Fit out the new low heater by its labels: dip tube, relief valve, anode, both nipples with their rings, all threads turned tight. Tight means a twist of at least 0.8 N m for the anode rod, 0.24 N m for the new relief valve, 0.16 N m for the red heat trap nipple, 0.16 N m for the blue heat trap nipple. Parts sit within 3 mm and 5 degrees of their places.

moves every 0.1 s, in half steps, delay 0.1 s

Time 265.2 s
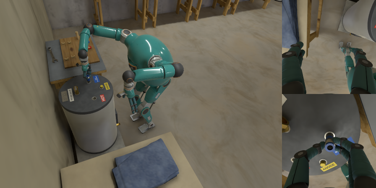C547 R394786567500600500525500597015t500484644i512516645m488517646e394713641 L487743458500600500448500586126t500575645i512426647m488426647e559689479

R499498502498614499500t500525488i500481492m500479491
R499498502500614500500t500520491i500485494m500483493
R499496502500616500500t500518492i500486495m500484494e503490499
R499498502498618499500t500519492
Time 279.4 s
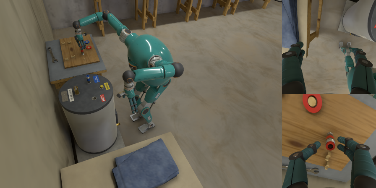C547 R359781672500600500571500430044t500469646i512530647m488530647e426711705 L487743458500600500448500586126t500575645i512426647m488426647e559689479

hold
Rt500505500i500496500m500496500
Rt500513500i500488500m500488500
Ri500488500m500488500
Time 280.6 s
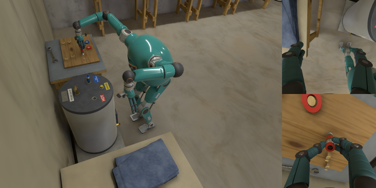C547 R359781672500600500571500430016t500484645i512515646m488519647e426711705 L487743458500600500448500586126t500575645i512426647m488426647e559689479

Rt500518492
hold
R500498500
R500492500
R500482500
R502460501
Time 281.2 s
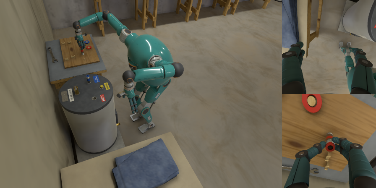C547 R359780672500600500571500430016t500484645i512515646m488519647e426711705 L487743458500600500448500586126t500575645i512426647m488426647e559689479

R503438499
R504424489i500488495m500482493
R508424473500496500500t500521490i500486494m500481492
R519444441500486500500t500523488i500484493m500479491
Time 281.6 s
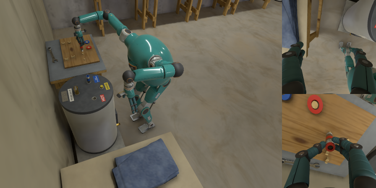C547 R360764670500600500572500431015t500484645i512515646m488519647e426710705 L487743458500600500448500586126t500575645i512426647m488426647e559689479

R531466411500474500500t500525488i500483493m500478491
R538484393500462500500
R539494384500456500500t500525487m500477490
R540500383501454498500
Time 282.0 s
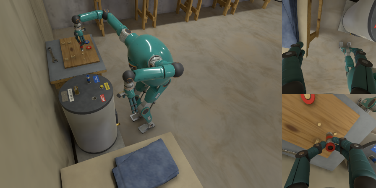C547 R368760648499600500588501452015t500485645i512514646m488519647e421707700 L487743458500600500448500586126t500575645i512426647m488426647e558689479

R540500383501454498500
R541500381500454500500e462470444
R540498383498454499500e463466436
R541496385498454499500e463468430
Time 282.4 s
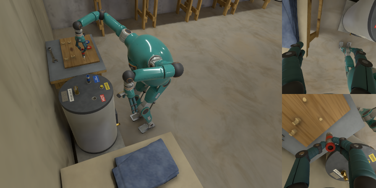C547 R376760625499600501598501481015t500485645i512515646m488519647e412701687 L487743458500600500448500586126t500575645i512426647m488426647e558689479

R542500383500454500500
R541498381500454500500
R541500381498454499500
R540500383498454499500e475480402
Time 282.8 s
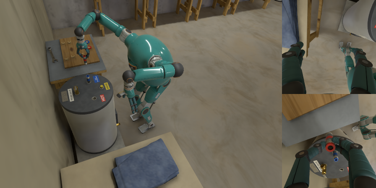C547 R386760595500600500598500521015t500485645i512514646m488519647e404696668 L487743458500600500448500586126t500575645i512426647m488426647e558689479

R541500385498454499500e481482396
R542498383498454499500e486488393
R540498383499454502500e492496391
R540498383499454502500e498502387
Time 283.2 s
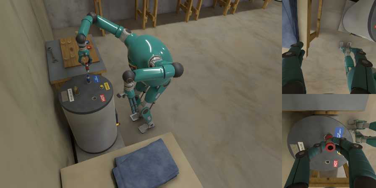C547 R395760570500600500584500554015t500485645i512514646m488519647e401693644 L487743458500600500448500586126t500575645i512426647m488426647e558689479

R542500383500454500500e506504386
R542498383498454499500e516504388
R541500385498454499500e523514389
R540508383499454502500e530524387
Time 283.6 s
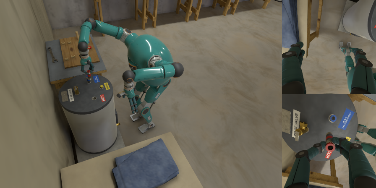C547 R403760547500600500564499577015t500485645i512514646m488519647e404695618 L487743458500600500448500586126t500575645i512426647m488426647e558689479

R539518384499454502500e538530388
R536536398498454499500e538536403
R527554420498456499500
R514558454499466502500
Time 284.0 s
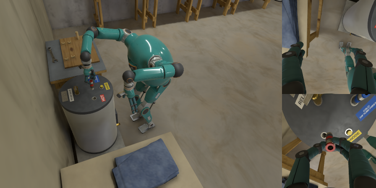C547 R412768521501600500529499596015t500485645i512514646m488519647e412704596 L487743458500600500448500586126t500575645i512426647m488426647e558689479

R506554481499478502500
R500536494497490501500
R501520498
hold
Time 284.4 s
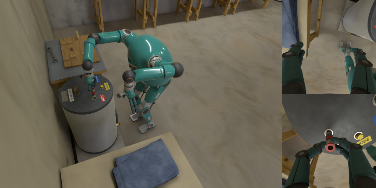C547 R413776519500600500519500598015t500485645i512514646m488519647e412709593 L487743458500600500448500586126t500575645i512426647m488426647e558689479

R499500502500500500500
hold
R500500500
hold
R500500500
hold
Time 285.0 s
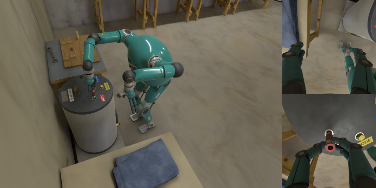C547 R413777519500600500519500598015t500485645i512514646m488518647e412709593 L487743458500600500448500586126t500575645i512426647m488426647e558689479

Rt500524488
hold
R500502500
R500508500
R501512498
R501516498
R499518497
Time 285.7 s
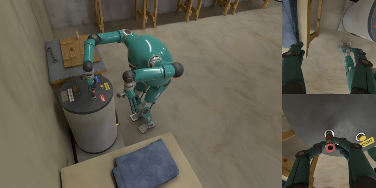C547 R413780519500600500519500598015t500485645i512514646m488518647e412711593 L487743458500600500448500586126t500575645i512426647m488426647e558689479

R500518500
R499518502e501500498
R499518502e501500496
R500510500e500506496
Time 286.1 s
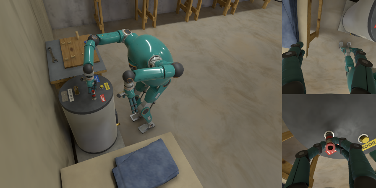C547 R412784518500600500519501598015t500484645i512514646m488517646e412712593 L487743458500600500448500586126t500575645i512426647m488426647e559689479

R500506500
Rt500526487i500483493m500479492
hold
hold
R504504501501548498500
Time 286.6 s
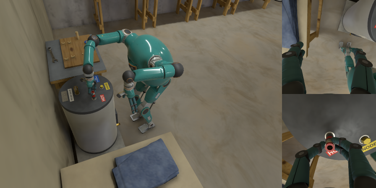C547 R412784518500600500519501598015t500484645i512514646m488518646e412713592 L487743458500600500448500586126t500575645i512426647m488426647e558689479

R501504503501596498500e505488498
R501504503500614500500
R501504503500616500500
R502504501498618499500e503488497
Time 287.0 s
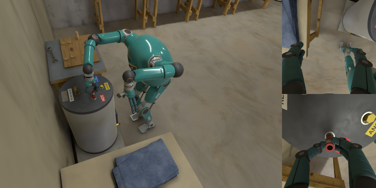C547 R412784519500600500583500555015t500484645i512514646m488518646e413710592 L487743458500600500448500586126t500575645i512426647m488426647e558689479

R500504500498616499500
R500504500498616499500t500524488i500484493m500479492e510482497
R500504500501618498500
R500504500501618498500e511484494
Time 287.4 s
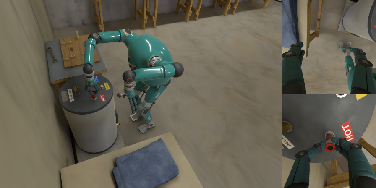C547 R412784520500600500596500472015t500484645i512514646m488518647e414707592 L487743458500600500448500586126t500575645i512426647m488426647e558689479

R498504499500618500500
R498504499499618502500e516478493
R498504499500618500500
R496504499500618500500e513486494
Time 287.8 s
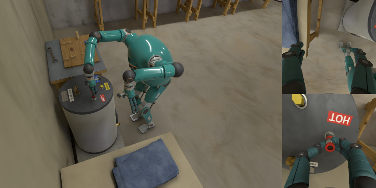C547 R413784520500600500529500404015t500484645i512514646m488518647e417703591 L487743458500600500448500586126t500575645i512426647m488426647e558689479

R496504499500616500500e516484491
R496504499500618500500
R496504500500616500500e519482490
R496502500500616500500
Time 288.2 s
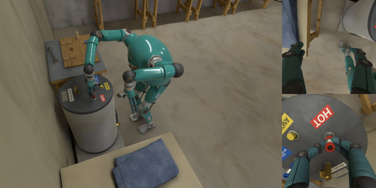C547 R414784519500600500455500411015t500484645i512514646m488518647e421699589 L487743458500600500448500586126t500575645i512426647m488426647e559689479

R496504500500614500500
R495504502500612500500
R495502502500612500500e500500500
R495504502500612500500
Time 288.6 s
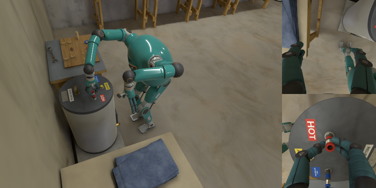C547 R414784518500600500403500475015t500484645i512514646m488518647e423697588 L487743458500600500448500586126t500575645i512426647m488426647e559689479

R496504505501610498500e496506500
R496502505501610498500e490510503
R496504505501612498500
R498504506500612500500e503496499
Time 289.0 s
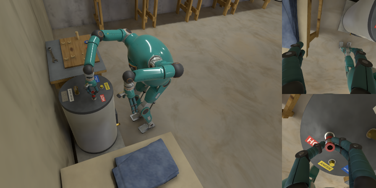C547 R413784518500600500417501555015t500484645i512514646m488518647e422698587 L487743458500600500448500586126t500575645i512426647m488426647e558689479

R499502504500610500500
R499504504501586498500t500513495i500492497m500489496
R500504504501544498500t500499500i500499500m500499500
Rt500499500i500501500m500501500
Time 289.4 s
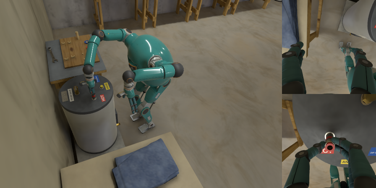C547 R412784518500600500462500593016t500483646i512514646m488518647e424697587 L487743458500600500448500586126t500575645i512426647m488426647e558689479

Rt500498500i500503500m500503500
Rt500498500i500504500m500504500
Rt500495499i500508500m500507500
Rt500494499i500508500m500504500
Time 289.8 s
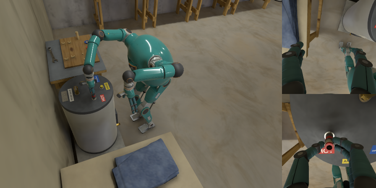C547 R413785519500600500463500593026t500478645i512520646m488523647e424697587 L487743458500600500448500586126t500575645i512426647m488426647e558689479

hold
Rt500498501i500503501
Rt500500501
R502500501500474500500e488510504
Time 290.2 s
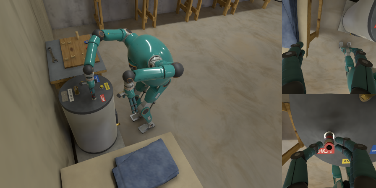C547 R413785519500600500460500592033t500475646i512524647m488524647e424697587 L487743458500600500448500586126t500575645i512426647m488426647e558689479

R502500501500426500500
R499500502500396500500
R499500502501386503500
R502500501501384503500e484518507
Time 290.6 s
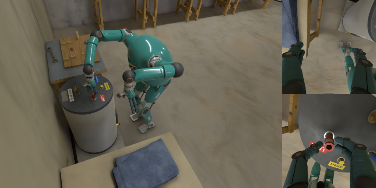C547 R413785519500600500412500548032t500475646i512524647m488524647e419701589 L487743458500600500448500586126t500575645i512426647m488426647e558689479

R502500501500384500500
R499500502500384500500e486514507
R499502504502386501500
R499500502502386501500e490516504
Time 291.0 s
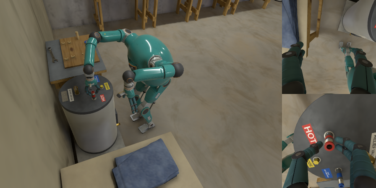C547 R413784519500600500407500462032t500475646i512524647m488524647e416705591 L487743458500600500448500586126t500575645i512426647m488426647e559689479

R499500502500386500500
R497500501500384500500e488516508
R497502501500384500500
R498500499500384500500e492512503
